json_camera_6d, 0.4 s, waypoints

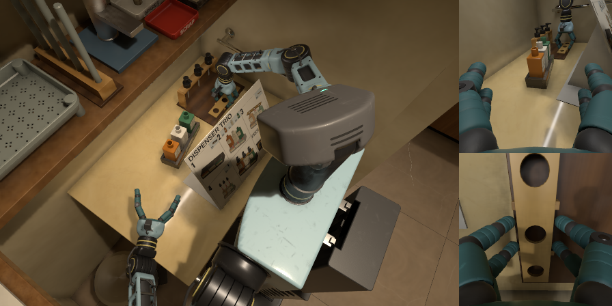R -22 -244 1308, -4 44 90, -84 -50 21, 46, tips 19 -31 131, 19 31 131, -19 30 131, -19 -30 131. L -238 148 959, 9 -86 51, 98 17 11, 112, tips 19 66 131, 19 -66 131, -19 -66 131, -19 66 131. Base. Camera 1099, 4 -44 -90
{"right": {"position": [-0.022, -0.244, 1.308], "rotation": [-0.543, 0.744, -0.389, -0.838, -0.503, 0.210], "gripper": 0.046, "thumb": [0.019, -0.031, 0.131], "index": [0.019, 0.031, 0.131], "middle": [-0.019, 0.030, 0.131], "ring": [-0.019, -0.030, 0.131]}, "left": {"position": [-0.238, 0.148, 0.959], "rotation": [0.182, -0.486, -0.855, 0.979, 0.170, 0.111], "gripper": 0.112, "thumb": [0.019, 0.066, 0.131], "index": [0.019, -0.066, 0.131], "middle": [-0.019, -0.066, 0.131], "ring": [-0.019, 0.066, 0.131]}, "base": [0.000, 0.000, 0.000]}

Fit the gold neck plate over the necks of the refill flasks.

{"right": {"position": [-0.022, -0.244, 1.303], "rotation": [-0.543, 0.745, -0.388, -0.839, -0.504, 0.208], "gripper": 0.024, "thumb": [0.019, -0.018, 0.128], "index": [0.019, 0.011, 0.126], "middle": [-0.019, 0.011, 0.126], "ring": [-0.019, -0.010, 0.126]}, "left": {"position": [-0.238, 0.148, 0.959], "rotation": [0.182, -0.485, -0.856, 0.979, 0.170, 0.112], "gripper": 0.112, "thumb": [0.019, 0.066, 0.131], "index": [0.019, -0.066, 0.131], "middle": [-0.019, -0.066, 0.131], "ring": [-0.019, 0.066, 0.131]}, "base": [0.000, 0.000, 0.000]}
